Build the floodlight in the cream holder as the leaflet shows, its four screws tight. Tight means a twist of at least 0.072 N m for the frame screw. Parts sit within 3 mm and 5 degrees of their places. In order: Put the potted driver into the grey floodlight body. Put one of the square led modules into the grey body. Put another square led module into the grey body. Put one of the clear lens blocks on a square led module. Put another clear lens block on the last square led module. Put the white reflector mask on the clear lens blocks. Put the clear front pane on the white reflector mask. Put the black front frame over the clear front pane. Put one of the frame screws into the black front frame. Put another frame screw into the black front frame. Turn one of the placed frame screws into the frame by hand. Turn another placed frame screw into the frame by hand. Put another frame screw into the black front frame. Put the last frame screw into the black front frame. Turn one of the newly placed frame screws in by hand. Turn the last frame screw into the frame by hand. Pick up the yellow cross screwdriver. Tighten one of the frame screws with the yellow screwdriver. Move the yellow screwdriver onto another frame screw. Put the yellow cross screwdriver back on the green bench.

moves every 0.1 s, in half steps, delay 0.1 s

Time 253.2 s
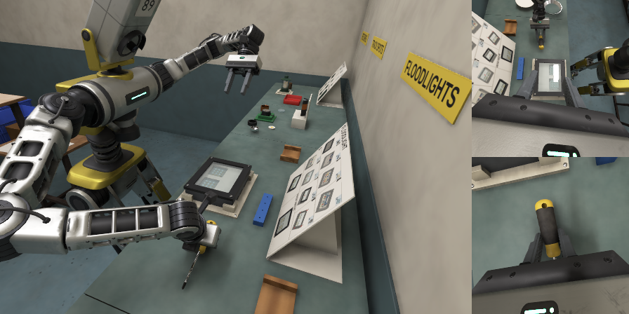C530 R485638369512586549597500475031e410577321 L501556452474573437412509547050e478532546

R500502500
hold
hold
R500500500500500500515
hold
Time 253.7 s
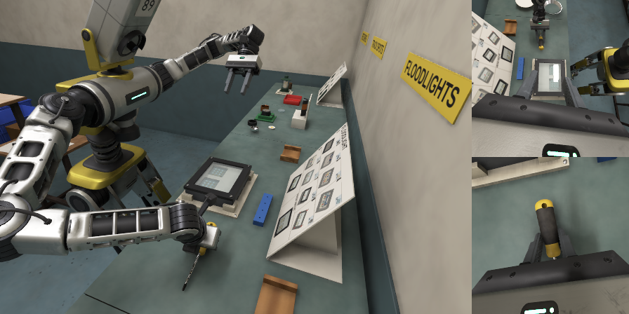C530 R484639369512587549597500475031e410578321 L501556452474573437412509547050e478532546

hold
hold
R500496500
R500490500
R500484500
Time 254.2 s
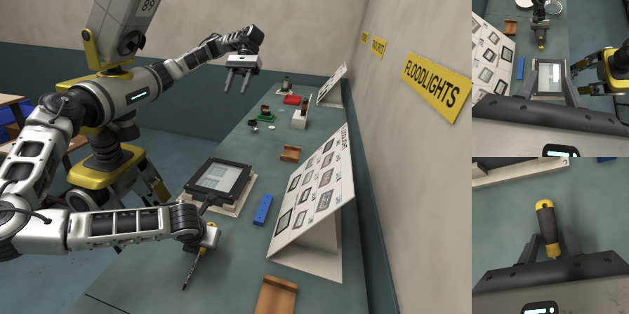C530 R485638369512587549597500475046e410578321 L501556452474573437412509547050e478532546

R500482500
R497476501
R496462501
R491446503
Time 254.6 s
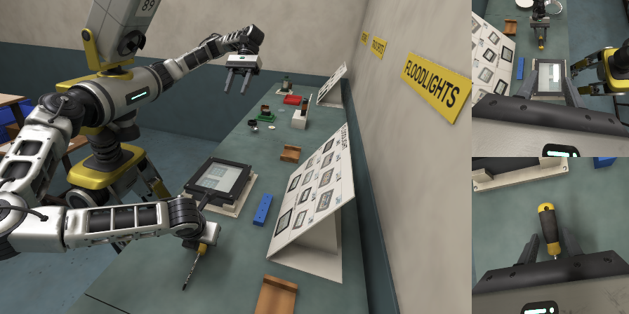C530 R484634369512587549597500475046e409576321 L501556452474573437412509547050e478532546

R483430507
R477426507
R477432507
R480448508
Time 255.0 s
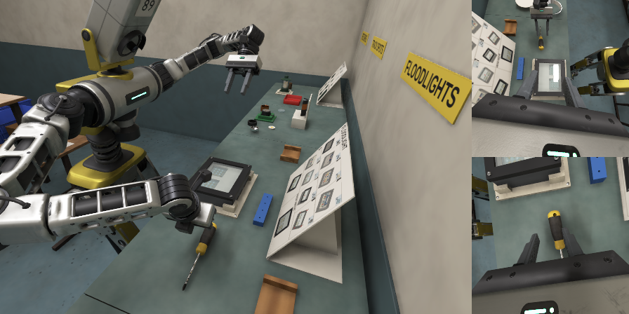C530 R481620370513587548597500475046e406571319 L501556452474573437412509547050e478532546

R486466506
R491480501
R497492501
hold
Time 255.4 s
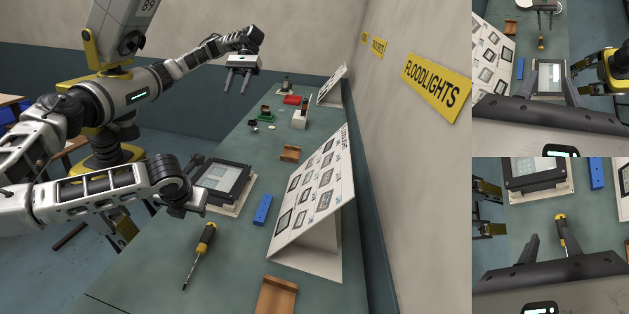C530 R477611371512587548597500475046e403568318 L501556452474573437412509547050e478532546

hold
hold
hold
hold
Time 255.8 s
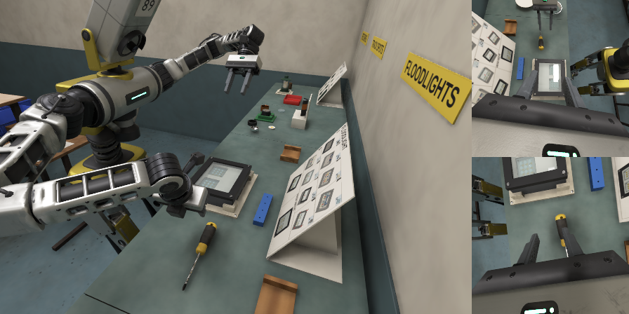C530 R477611371512587549597500475046e404568318 L501556452474573437412509547050e478532546

hold
hold
hold
hold
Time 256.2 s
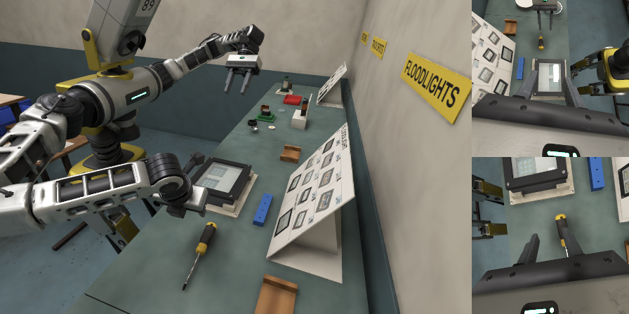C530 R477611371512587549597500475046e404568318 L501556452474573437412509547050e478532546

done
